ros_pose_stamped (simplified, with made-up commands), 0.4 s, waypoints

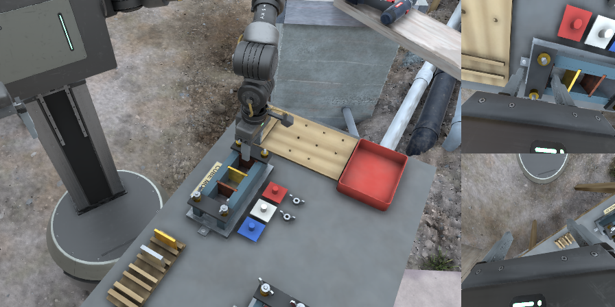R 362 -137 1138, 0 0 -100, 0 100 0, 110. L 482 395 919, 0 0 -100, 46 -89 0, 56. Base. Camera 1036 -24 1716, -54 35 -76, 53 85 1
right_pose: {position: {x: 0.3616, y: -0.1373, z: 1.1377}, orientation: {x: 0.000, y: -1.000, z: -0.001, w: 0.000}}
right_gripper: {position: 0.1100}
left_pose: {position: {x: 0.4815, y: 0.3953, z: 0.9192}, orientation: {x: 0.971, y: 0.237, z: 0.002, w: 0.002}}
left_gripper: {position: 0.0563}
base: {forward: 0.0000, left: 0.0000, turn_left: 0.000}

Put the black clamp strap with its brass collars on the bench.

right_pose: {position: {x: 0.3613, y: -0.1373, z: 1.1378}, orientation: {x: 0.000, y: -1.000, z: -0.001, w: 0.000}}
left_pose: {position: {x: 0.4818, y: 0.3952, z: 0.9195}, orientation: {x: 0.971, y: 0.237, z: 0.002, w: 0.002}}
left_gripper: {position: 0.0163}
base: {forward: 0.0001, left: 0.0001, turn_left: 0.000}
